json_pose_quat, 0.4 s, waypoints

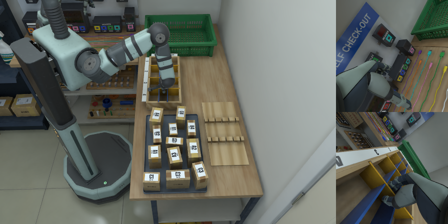R 409 -263 52, 8 4 -100, 65 75 9, 16, tips 13 25 105, 20 53 105, 5 54 105, -8 33 54. L 399 389 282, 1 0 -100, -88 -47 -1, 81, tips 13 10 103, 18 -89 104, 3 -89 105, -11 -90 102. Base. Camera -297 -1030 1098, 45 46 -77, 72 -69 0
{"right": {"position": [0.409, -0.263, 0.052], "rotation": [0.031, 0.349, 0.936, 0.034], "gripper": 0.016, "thumb": [0.013, 0.025, 0.105], "index": [0.020, 0.053, 0.105], "middle": [0.005, 0.054, 0.105], "ring": [-0.008, 0.033, 0.054]}, "left": {"position": [0.399, 0.389, 0.282], "rotation": [0.001, -0.858, 0.514, -0.004], "gripper": 0.081, "thumb": [0.013, 0.010, 0.103], "index": [0.018, -0.089, 0.104], "middle": [0.003, -0.089, 0.105], "ring": [-0.011, -0.090, 0.102]}, "base": [0.000, 0.000, 0.000]}

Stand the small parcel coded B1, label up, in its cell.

{"right": {"position": [0.409, -0.262, 0.091], "index": [0.021, 0.053, 0.105], "middle": [0.006, 0.053, 0.105], "ring": [-0.008, 0.033, 0.055]}, "left": {"position": [0.398, 0.390, 0.282]}}
